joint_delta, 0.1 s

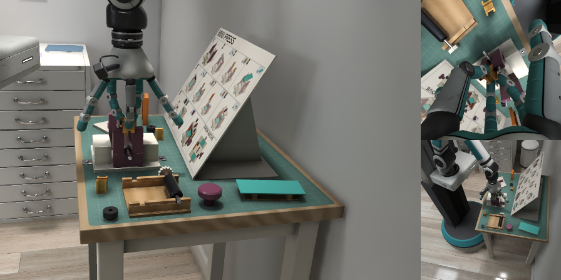R joints -3 10 137 -1 32 -105, 416 16 113, 2 -1 -100, -32 95 -1, 16, tips 0 -16 146, 92 -30 144, 10 13 146, -9 13 146, -99 -33 140. Torso joints 654. Base. Camera 593 -854 411, -1 94 -35, 100 3 7

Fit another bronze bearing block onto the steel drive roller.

R500509501499490501485t500516491i500500500m498487493r502487493l499500500 B500500500
